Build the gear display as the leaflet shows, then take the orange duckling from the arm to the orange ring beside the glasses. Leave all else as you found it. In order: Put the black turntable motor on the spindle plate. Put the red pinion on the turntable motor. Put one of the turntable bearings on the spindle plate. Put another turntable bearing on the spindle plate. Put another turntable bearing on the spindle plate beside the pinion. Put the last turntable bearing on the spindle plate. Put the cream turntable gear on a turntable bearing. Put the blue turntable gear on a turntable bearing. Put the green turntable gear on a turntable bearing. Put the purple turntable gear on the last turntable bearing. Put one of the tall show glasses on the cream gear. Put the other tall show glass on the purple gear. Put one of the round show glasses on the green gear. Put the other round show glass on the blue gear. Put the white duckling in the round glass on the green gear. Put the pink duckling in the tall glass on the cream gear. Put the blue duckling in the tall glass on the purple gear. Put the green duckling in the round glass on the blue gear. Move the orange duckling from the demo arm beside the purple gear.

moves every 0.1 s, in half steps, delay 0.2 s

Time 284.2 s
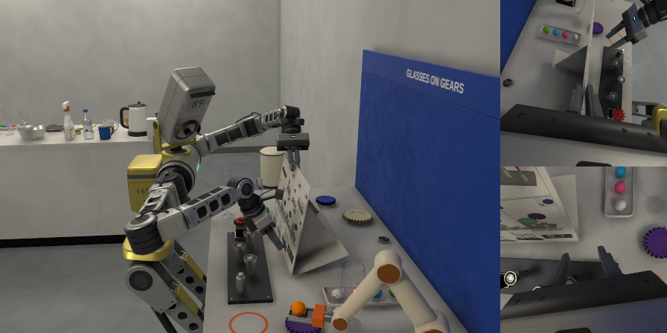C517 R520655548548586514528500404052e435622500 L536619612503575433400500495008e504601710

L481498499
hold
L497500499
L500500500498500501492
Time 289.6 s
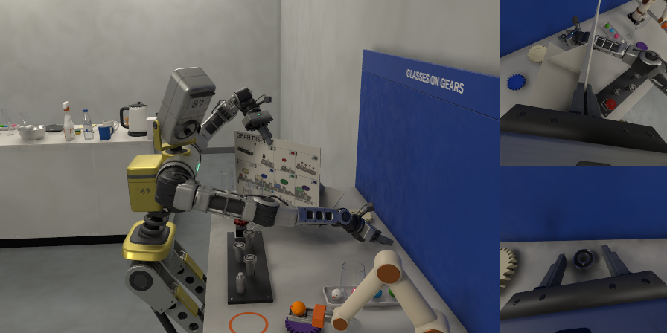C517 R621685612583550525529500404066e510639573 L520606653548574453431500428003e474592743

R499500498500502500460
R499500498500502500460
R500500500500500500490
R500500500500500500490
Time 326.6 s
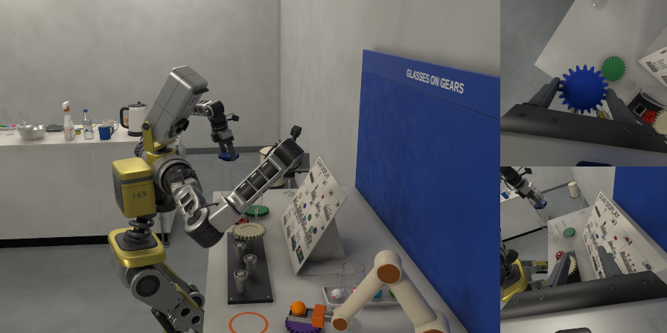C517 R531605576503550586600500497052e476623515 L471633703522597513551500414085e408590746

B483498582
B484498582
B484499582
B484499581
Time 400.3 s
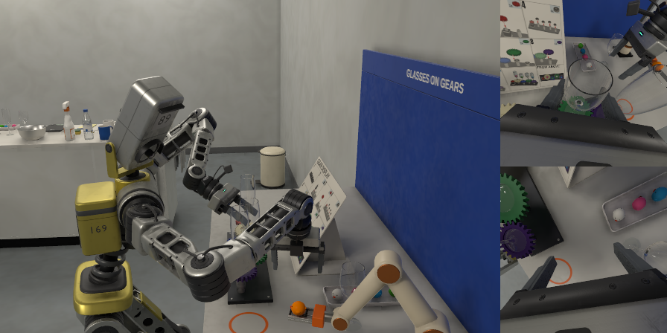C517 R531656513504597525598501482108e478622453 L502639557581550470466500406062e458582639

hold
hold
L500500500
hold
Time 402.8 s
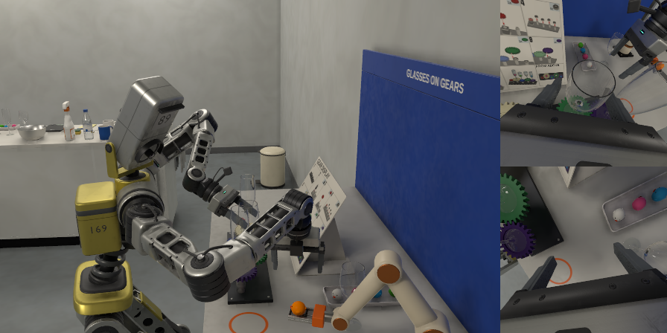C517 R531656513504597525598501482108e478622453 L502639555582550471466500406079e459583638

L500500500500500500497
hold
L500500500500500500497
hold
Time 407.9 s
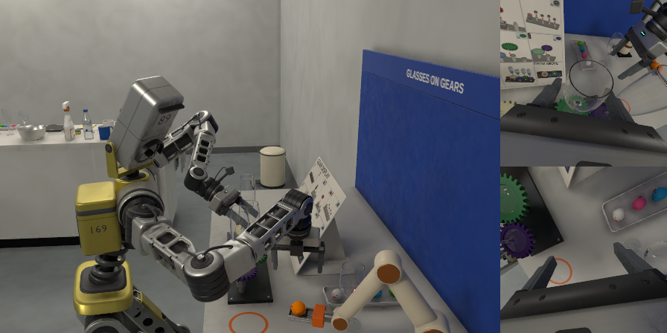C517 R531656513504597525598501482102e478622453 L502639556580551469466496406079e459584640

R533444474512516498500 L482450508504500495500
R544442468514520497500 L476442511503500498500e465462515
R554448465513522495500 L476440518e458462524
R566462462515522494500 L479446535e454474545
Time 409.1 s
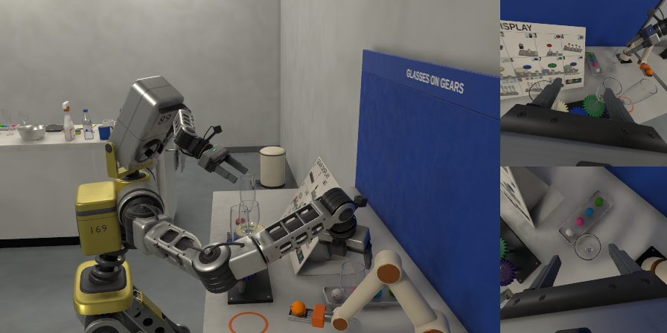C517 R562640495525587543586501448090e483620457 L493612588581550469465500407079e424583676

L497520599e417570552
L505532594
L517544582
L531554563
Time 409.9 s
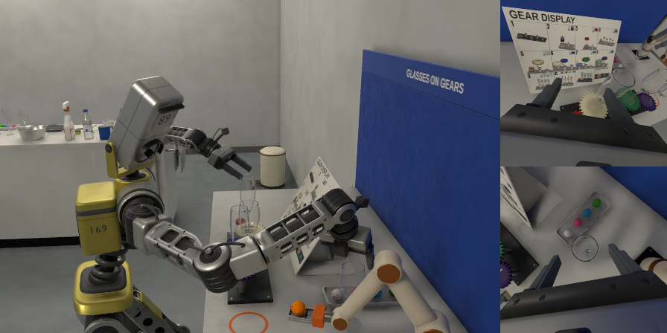C517 R562641495526587542585500448090e483620457 L499627623581550470465500406079e404607690

L504504500500500500500
hold
hold
R501508502
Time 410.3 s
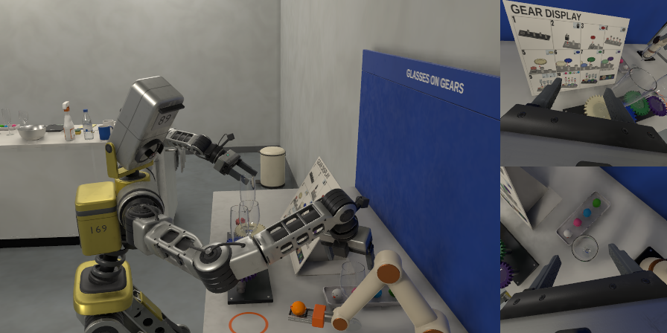C517 R562641495526587542585500448090e483620457 L501630624582550470466500406079e405607690

R503518505
R507534508
R509544511
R510550513
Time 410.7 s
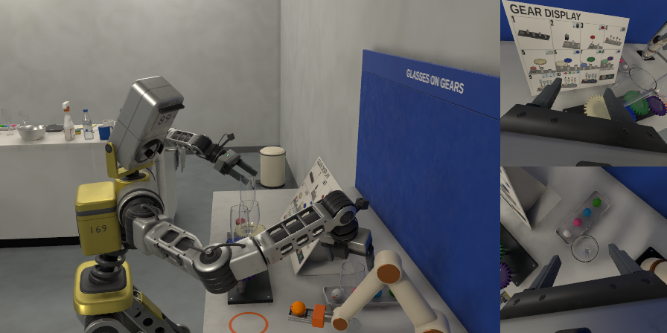C517 R563643496526587542585500448090e483621457 L501630624581550470466500406079e405607690

R510548513502500499500
R508542509
R503534505
R502528503
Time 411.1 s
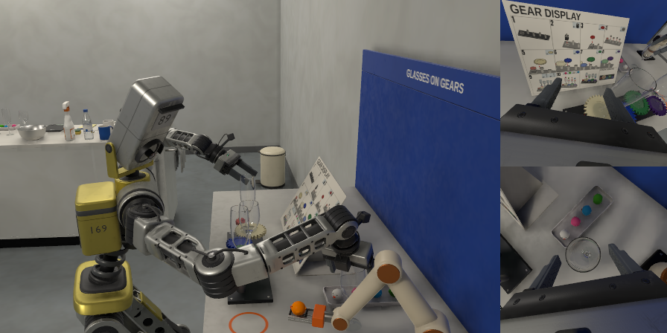C517 R565654498526586543585500448090e483624457 L501630624581550470466500406079e405607690

R501524502
R501516502
R500510500
hold
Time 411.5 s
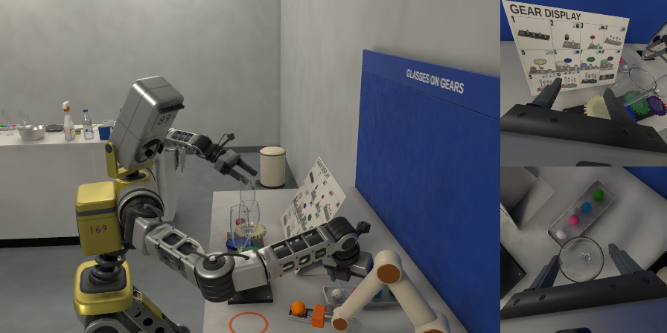C517 R565660499526586543585500448090e483626457 L501630624581550470466500406079e405607690

R500502500
R500500500500502500497
hold
R500500500500500500497
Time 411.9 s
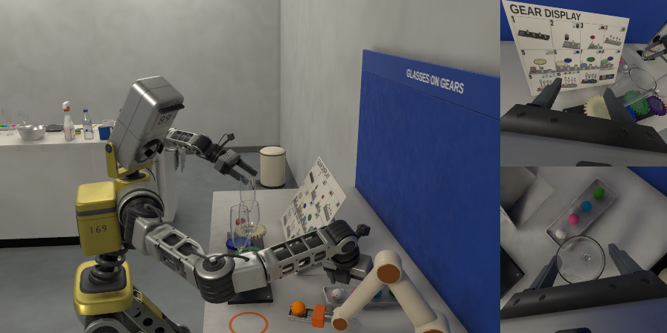C517 R565661499527586543585500448088e483626457 L501630624581550470466500406079e405607690

hold
R500500500500500500497
hold
R500500500500500500497
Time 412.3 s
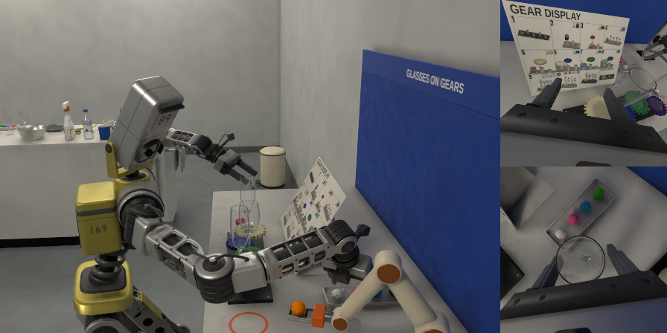C517 R565661499527586543585500447081e482626457 L501630624581550470466500406079e405607690

hold
R500500500500500500497
hold
R500500500500500500497
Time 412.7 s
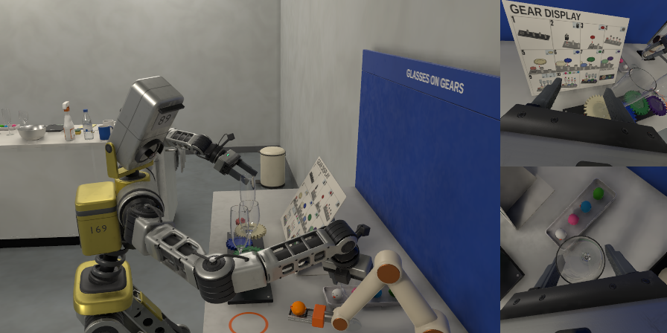C517 R565661499527586543585500447075e482626457 L501630624581550470466500406079e405607690

hold
R500500500500500500497
hold
R500500500500500500497
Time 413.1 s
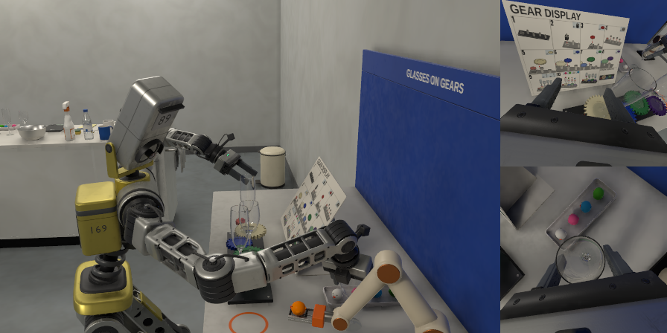C517 R565661499527586543585500447069e482626457 L501630624581550470466500406079e405607690

hold
R500500500500500500497
hold
R500500500500500500497
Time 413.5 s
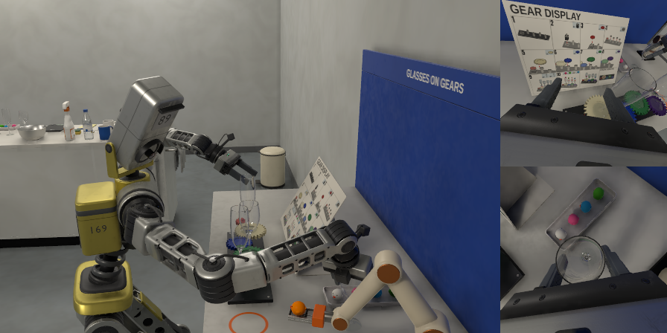C517 R565661499527586543585500447063e482626457 L501630624581550470466500406079e405607690

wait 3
R500490500
R498476501 L499500503
R490456510500500500500 L498500501
R480442521498502501500
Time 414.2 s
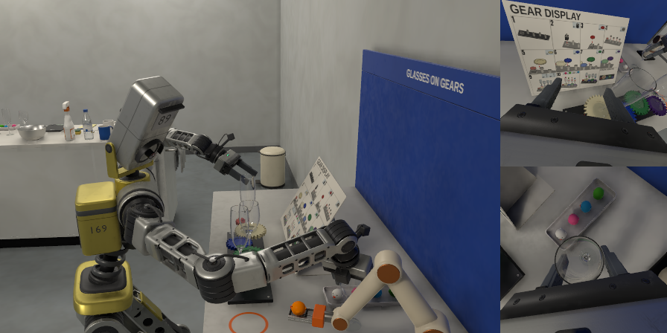C517 R565659499527586543585500447062e483626457 L502630624581550470466500406079e405607690

R468434537498504501500
R457432550500506500500
R451432556500508500500
R450430558500508500500
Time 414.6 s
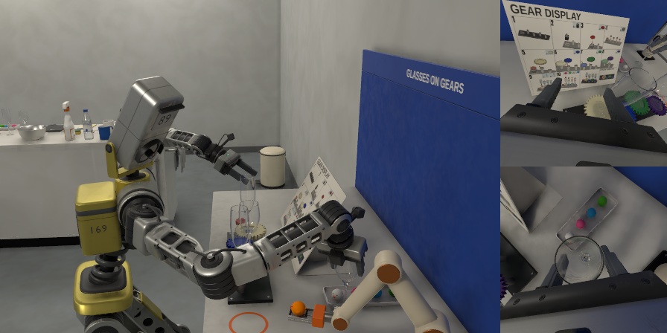C517 R560647505527587542584500445062e482622456 L501630624581550470466500406079e405607690

R451430560501508502500
R451432560501508502500e511476512
R451432560500506500500e513470515
R450432561500506500500
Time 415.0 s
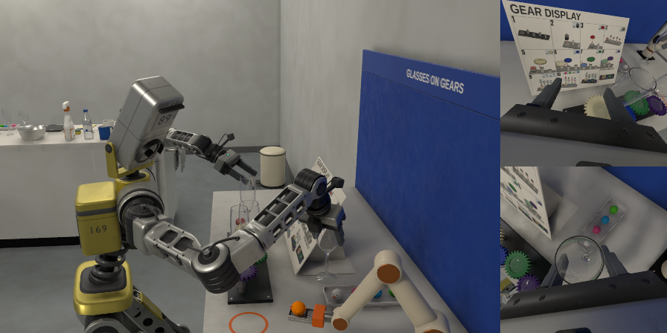C517 R549632518530587540580500440062e484618458 L501630624581550470466500406079e405607690

R451434560500508500500
R451432560500508500500
R450432561500508500500
R450434561500508500500
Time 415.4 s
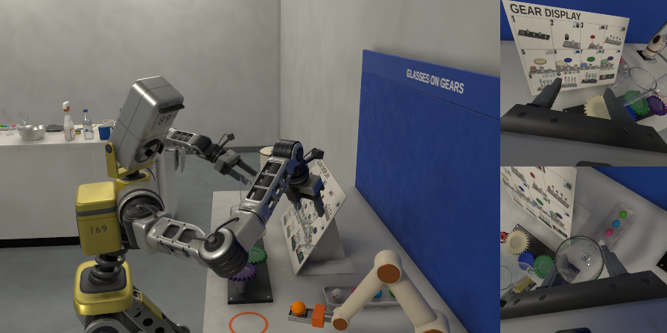C517 R538617532532587538576500435062e489611464 L501630624581550470466500406079e405607690

R448436562500508500500
R448438562503508501500e512444546
R444442564502508499500e504436544
R440450564500508500500e497432543
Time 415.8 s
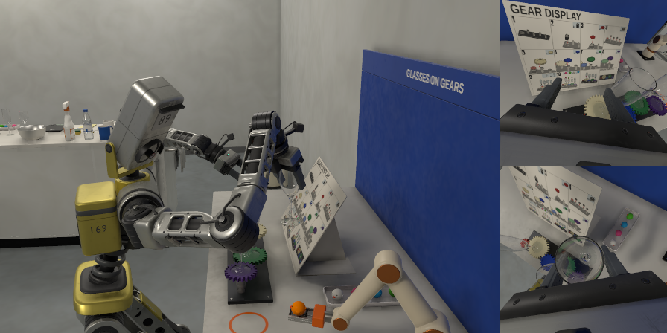C517 R527602545534587536572500431062e493600475 L501630624581550470466500406079e405607690

R433464564500508500500e492436542
R427476562500510500500e490444543
R422486556500512500500e481442536
R414494547500514500500e478446531
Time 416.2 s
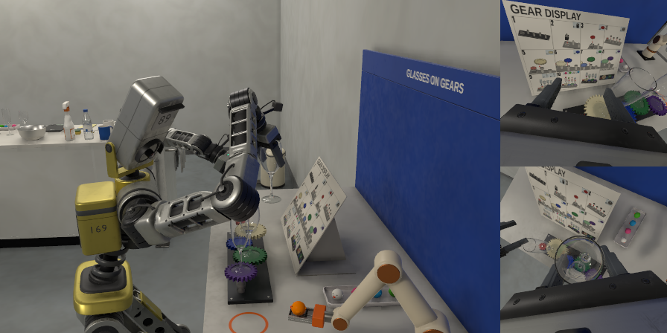C517 R513593559537587533567500426062e492586484 L501630624581550470466500406079e405607690

R408504529500516500500e481456527
R411512514501518502500e481464520
R441510502501512502500
R478504499500504500500
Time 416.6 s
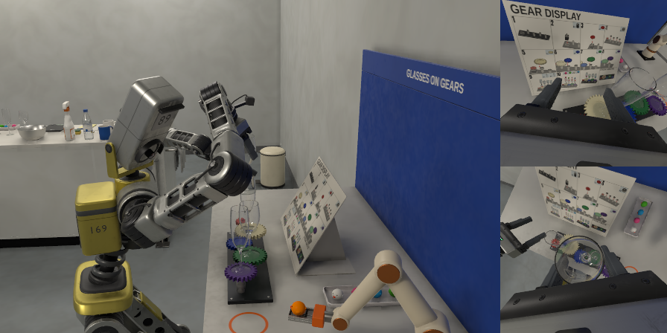C517 R494592568541587529558500419062e487576490 L501630624582550470466500406079e405607690

hold
hold
R500500500
hold
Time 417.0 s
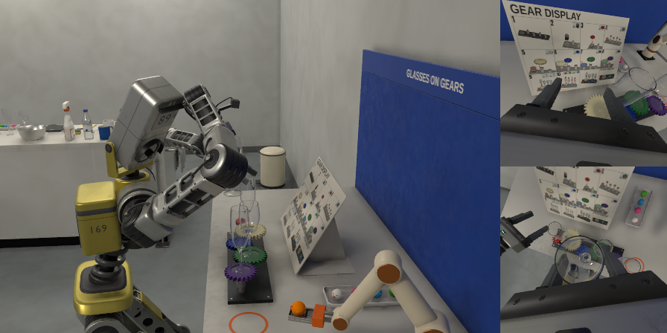C517 R489593568542587527555500416062e486575491 L501630624581550470466500406079e405607690

hold
R506498506500502500500
R514500513500504500500
R521506525500508500500
R523516535500514500500 L500498500
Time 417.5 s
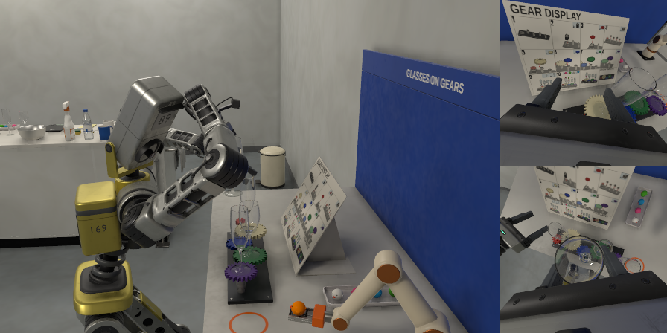C517 R489593569542587527554500416062e487575492 L501630624582550470466500406079e405607690

R515532538500520500500
R503550533502526499500
R495564524502530499500
R493572516500532500500
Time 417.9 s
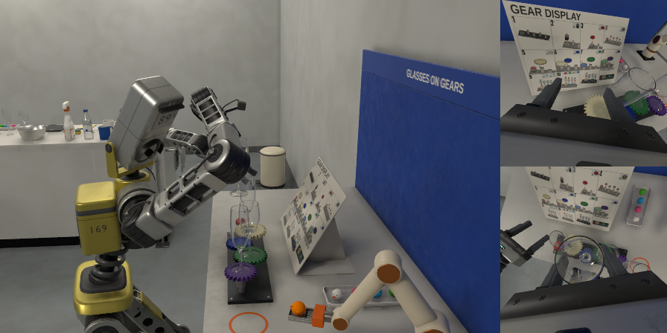C517 R493599576544587521543500410062e488574500 L501630624581550470466500406079e405607690

R492574509500532500500
R493574504500534500500
R496576500500534500500
R499574498500532500500
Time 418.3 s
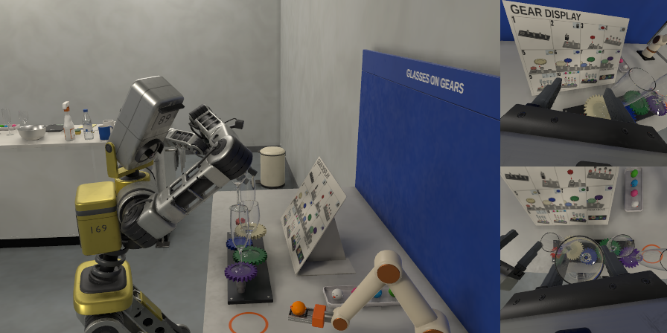C517 R492615579549587510520500402062e490574508 L501630624581550470466500406079e405607690

R500572496500530500500
R503566494500528500500
R503550494500522500500
R503530494500514500500e500502512
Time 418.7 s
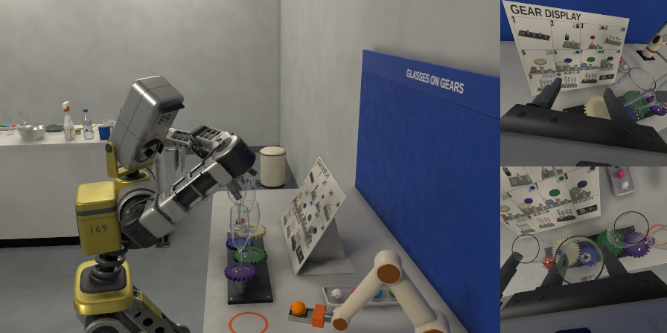C517 R492631579550587498496500400062e492577514 L501630624581550470466500406079e405607690

R501514497500508500500
hold
R500500500
hold
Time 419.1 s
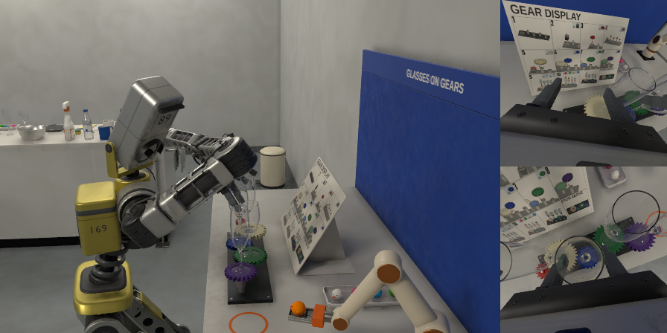C517 R492637578549587493486500401062e492577516 L501630624581550470466500406079e405607690

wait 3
R500500500
R500504500
R500508500
R500508500
R499508498
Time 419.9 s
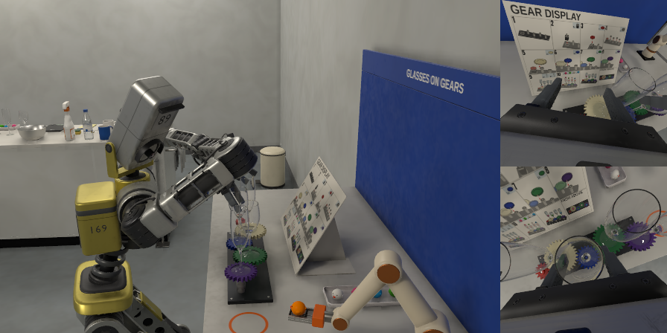C517 R492638578549587493486500401062e492578516 L501630624581550470466500406079e405607690

R499510498
R500510500
R501508502
R498506501
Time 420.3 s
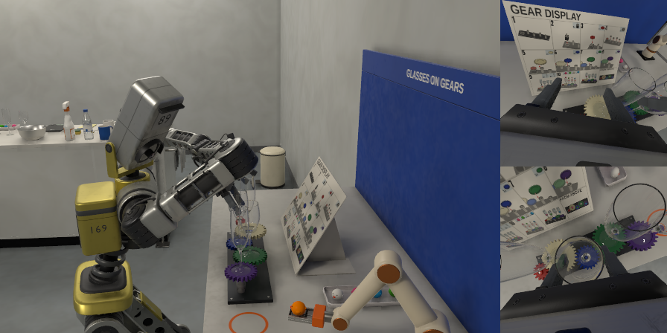C517 R492640578549587493486500401062e493579517 L501630624581550470466500406079e405607690

hold
R500500500
hold
hold
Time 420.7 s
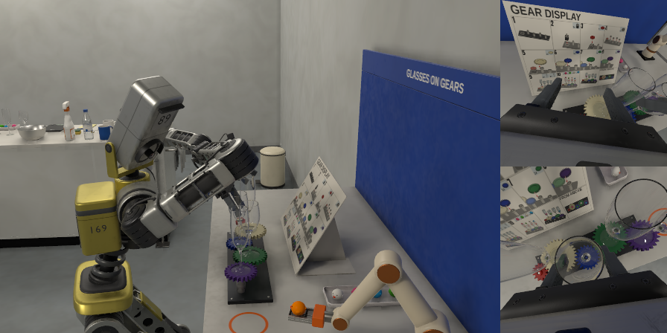C517 R492641578550586493486500401062e493579517 L501630624582550470466500406079e405607690

hold
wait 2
R500500500500500500517
hold
hold
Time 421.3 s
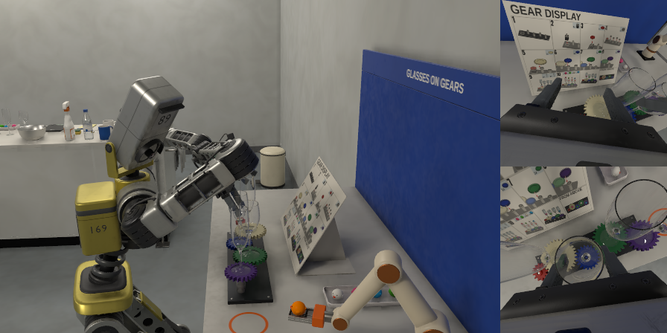C517 R492641578549587493486500401064e493579517 L501630624581550470466500406079e405607690

hold
hold
hold
R498490501
R496478500
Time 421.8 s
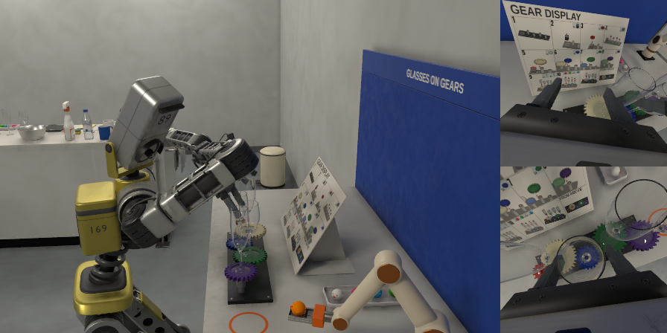C517 R492641578549587493486500401079e493579517 L501630624581550470466500406079e405607690

R491460501
R487448501
R488442502
R495444499500498500500
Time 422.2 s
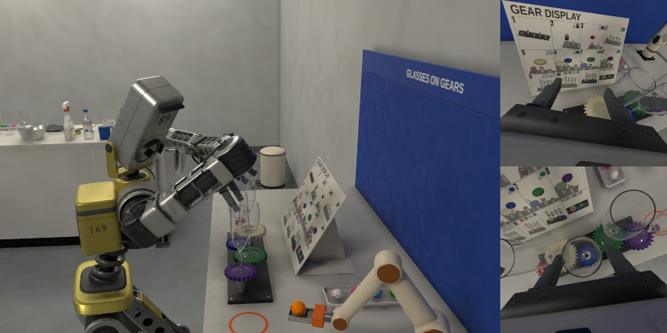C517 R490633578549587493486500401079e491576516 L501630624581550470466500406079e405607690

R518454492500494500500
R545466486500490500497
R570482478500486500500
R587494471500484500497
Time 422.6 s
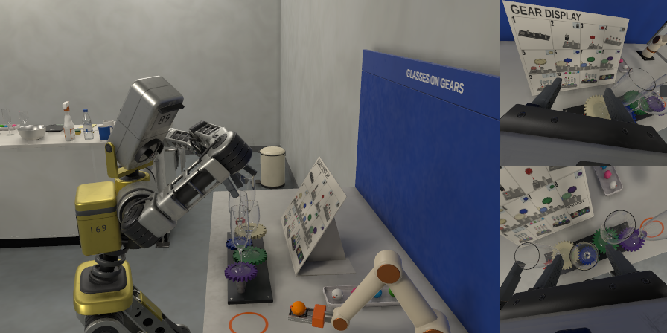C517 R494623576550587495490500400076e490574511 L501630624582550470466500406079e405607690

R591508462500484500500
R585518456500482500497
R578530451500482500500
R572538445500482500497
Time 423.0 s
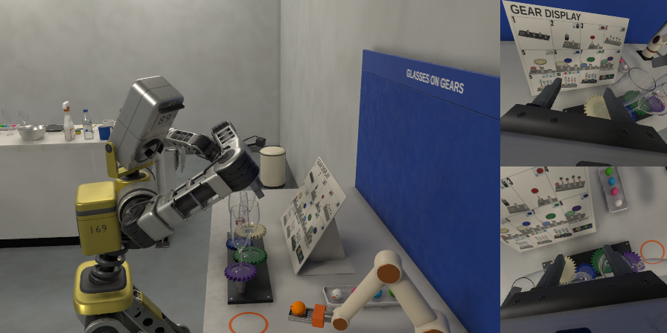C517 R513624569549587502503500400070e494582496 L501630624581550470466500406079e405607690

R567546443500482500500e496546429
R562552444500484500497e492544433
R556556445500484500500 L500500500
R554560446500484500497
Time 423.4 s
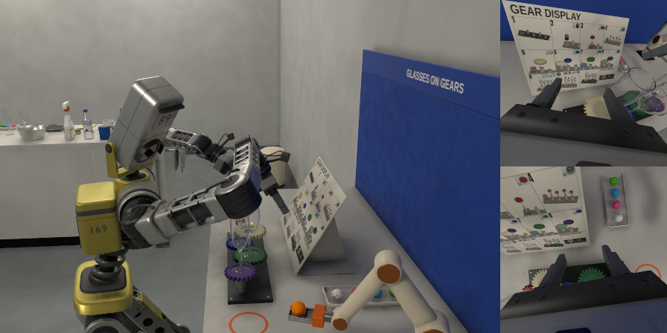C517 R528634556548587508517500401064e494593481 L501630624581550470466500406079e405607690

R554566446499484498500
R553566447501484497497
R550568446502484499500
R548568447500484500497
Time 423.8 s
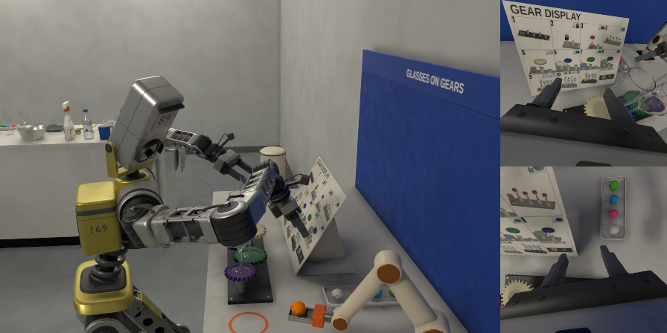C517 R540648544547587514529500404058e491604469 L501630624581550470466500406079e405607690

R549568449500486500500
R549568449502486499497
R547566450502484499500e487524482
R542560453499486498497e490518487
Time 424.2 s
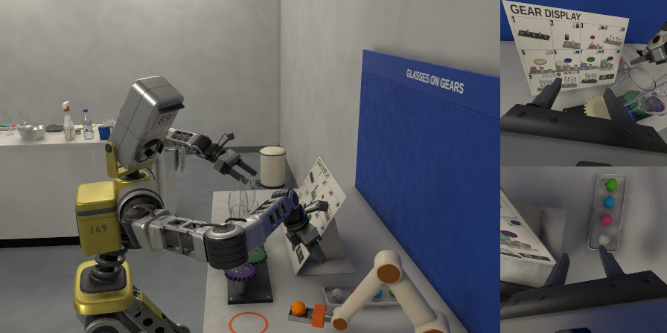C517 R551663533545587520540501408052e487613462 L501630624581550470466500406079e405607690

R531544466499490498500e497516495
R521530476500494500497e499510498
R510512490
R503502498500500500497
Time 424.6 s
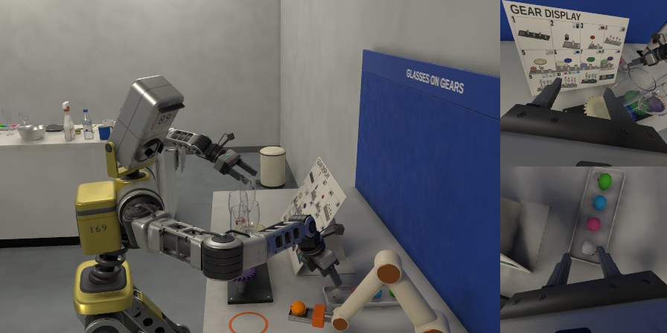C517 R559674525544587524547500412046e486616460 L501630624581550470466500406079e405607690

hold
R500500500
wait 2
R503508501
R506518503500500500497
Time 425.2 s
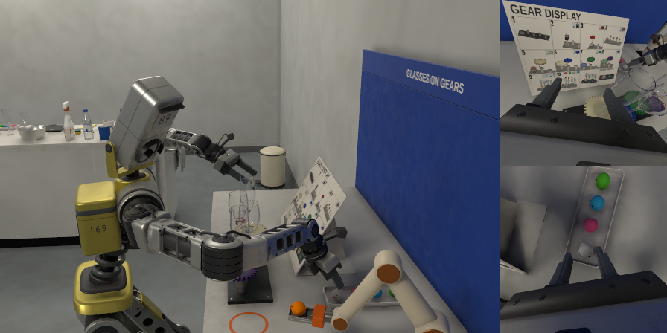C517 R559674524544587524547500412043e486616460 L501630624582550470466500406079e405607690

R511530503
R513540502
R511538503
R507530505
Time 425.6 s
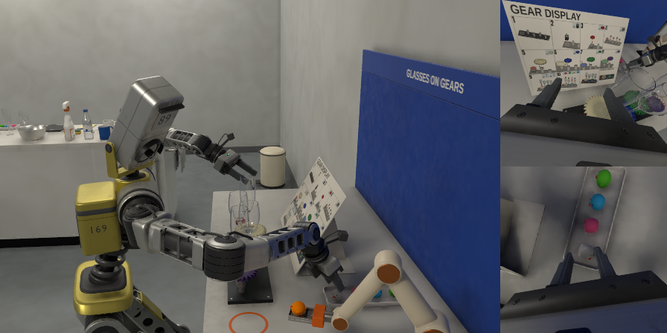C517 R561679525544587523547500412040e487618462 L501630624581550470466500406079e405607690

R505520501501500497500
R503512501
hold
hold
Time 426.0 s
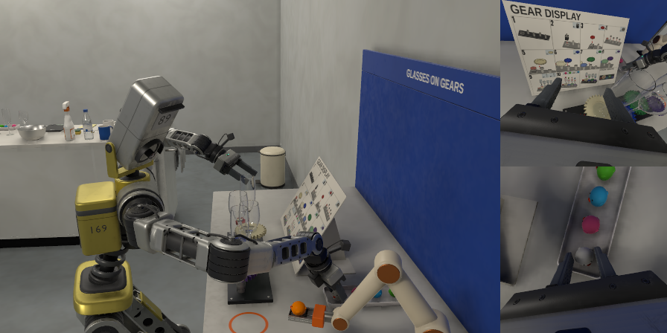C517 R562685525544586524547500412040e488620463 L501630624581550470466500406079e405607690

R500500500500500500497
hold
R500500500500500500497
hold
